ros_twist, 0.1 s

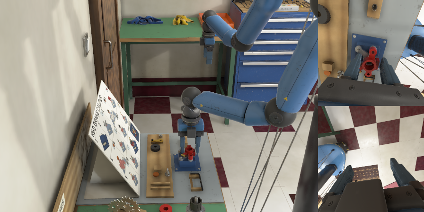R 242 -703 175, 0 0 -100, 0 -100 0, 94. L 406 -21 63, 0 0 -100, -100 2 0, 47. Base. Camera 556 1164 881, -2 -88 -47, -100 3 -1

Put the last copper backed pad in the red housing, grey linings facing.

right_twist: {linear: {x: 0.000, y: 0.000, z: 0.000}, angular: {x: 0.00, y: 0.00, z: 0.00}}
right_gripper: {position: 0.094}
left_twist: {linear: {x: 0.032, y: 0.024, z: 0.128}, angular: {x: 0.00, y: 0.00, z: 0.00}}
left_gripper: {position: 0.047}
cmd_vel: {linear: {x: 0.000, y: 0.000}, angular: {z: 0.00}}
